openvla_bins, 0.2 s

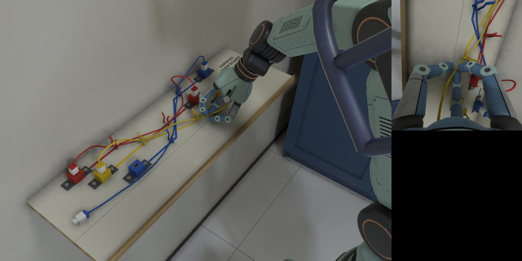R 37 -44 1048, -51 60 61, -52 -79 34, 10, tips 0 -16 143, 10 6 142, -10 6 142. Base. Camera 728, 0 -71 -70

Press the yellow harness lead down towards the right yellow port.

130 123 119 130 130 126 51 128 125 130 133 131 130 123 131 130 128 128 128
